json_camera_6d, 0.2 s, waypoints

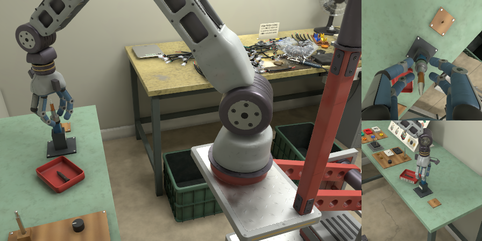R -385 -11 961, 0 85 52, 61 -41 68, 31, tips 19 -24 147, 18 23 147, -18 23 147, -18 -24 146. Camera 613, 0 -85 -52
{"arm": {"position": [-0.385, -0.011, 0.961], "rotation": [-0.795, -0.317, 0.516, 0.606, -0.413, 0.680], "gripper": 0.031, "thumb": [0.019, -0.024, 0.147], "index": [0.018, 0.023, 0.147], "middle": [-0.018, 0.023, 0.147], "ring": [-0.018, -0.024, 0.146]}}

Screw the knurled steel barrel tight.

{"arm": {"position": [-0.377, -0.011, 0.962], "rotation": [-0.984, -0.095, 0.151, 0.179, -0.512, 0.840], "gripper": 0.031, "thumb": [0.019, -0.024, 0.147], "index": [0.018, 0.024, 0.146], "middle": [-0.018, 0.024, 0.147], "ring": [-0.018, -0.024, 0.146]}}
